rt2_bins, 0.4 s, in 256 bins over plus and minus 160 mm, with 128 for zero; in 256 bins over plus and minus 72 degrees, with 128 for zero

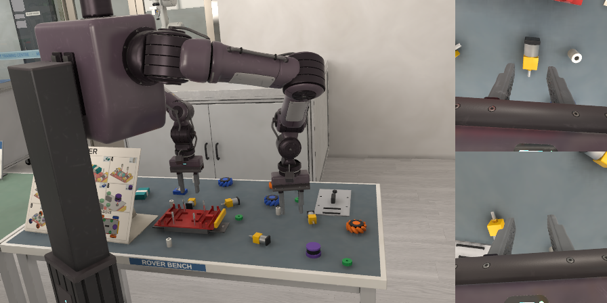R 477 -211 864, 0 -1 -100, -67 74 0, 44. L 399 181 864, 0 0 -100, -54 84 0, 44. Base. Camera -490 -967 1482, 65 69 -32, 70 -71 -9

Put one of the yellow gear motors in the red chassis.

0 135 124 128 128 128 128 154 128 128 129 128 128 128 153 128 128 128
